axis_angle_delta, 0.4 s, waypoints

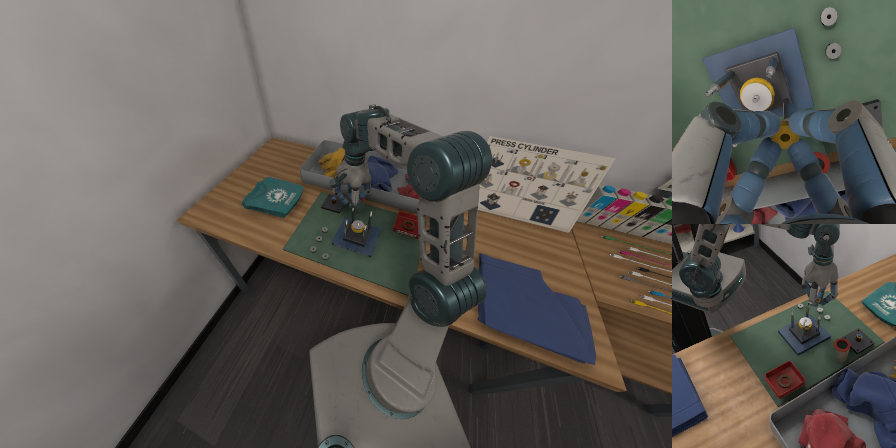R 563 -6 195, 1 0 -100, 100 -7 1, 17, tips 0 -18 157, 19 0 158, 0 18 157, -17 0 158. Base. Camera 16 148 733, 64 -12 -76, -18 -98 0

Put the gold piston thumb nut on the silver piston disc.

position: -2.9 -2.4 -0.1; rotation: -0.03 0.07 -1.00 8.9; gripper: 0.3; thumb: 0.0 1.0 -0.5; index: -1.7 0.0 -0.9; middle: 0.0 -1.5 -0.8; ring: 1.7 0.0 -0.9
base: 0.0 0.0 0.0
